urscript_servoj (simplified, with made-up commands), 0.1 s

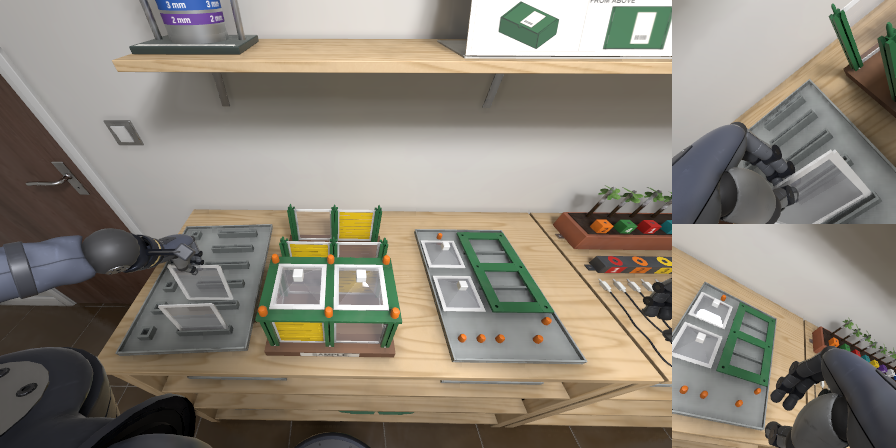R joints 68 96 -55 131 77 -69 39, 420 -371 351, 1 0 -100, 100 1 1, 18, tips 15 30 125, 24 63 125, 6 64 125, -10 40 66, -21 39 60. L joints 68 108 -94 129 43 -42 63, 365 471 187, 0 0 -100, -95 -31 0, 0, tips 15 -42 124, 24 -53 125, 7 -53 125, -10 -40 59, -21 -41 54. Torso joints 838. Base. Head 18 44. Camera 128 26 693, 68 22 -70, 31 -95 0
right: servoj([1.1852, 1.6698, -0.9535, 2.2923, 1.3513, -1.2008, 0.6886])
right: rq_move(207)
right: set_thumb([0.015, 0.030, 0.125])
right: set_index([0.024, 0.063, 0.125])
right: set_middle([0.006, 0.064, 0.125])
right: set_ring([-0.010, 0.040, 0.066])
right: set_little([-0.021, 0.039, 0.060])
left: servoj([1.1796, 1.8842, -1.6328, 2.2484, 0.7564, -0.7405, 1.0983])
left: rq_move(255)
left: set_thumb([0.015, -0.042, 0.124])
left: set_index([0.024, -0.053, 0.125])
left: set_middle([0.007, -0.053, 0.125])
left: set_ring([-0.010, -0.040, 0.059])
left: set_little([-0.021, -0.041, 0.054])
set_torso([0.838])
set_base([0.000, 0.000, 0.0000])
set_head([0.3159, 0.7692])

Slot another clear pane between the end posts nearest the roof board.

right: servoj([1.1849, 1.6682, -0.9536, 2.2914, 1.3505, -1.2012, 0.6888])
left: servoj([1.2205, 1.8643, -1.5061, 2.2393, 0.9843, -0.8000, 0.8632])
left: set_thumb([0.023, -0.087, 0.092])
left: set_index([0.018, -0.028, 0.112])
left: set_middle([0.003, -0.030, 0.110])
left: set_ring([-0.010, -0.041, 0.058])
left: set_little([-0.021, -0.042, 0.052])
set_base([0.000, 0.000, -0.0006])
set_head([0.3143, 0.7691])
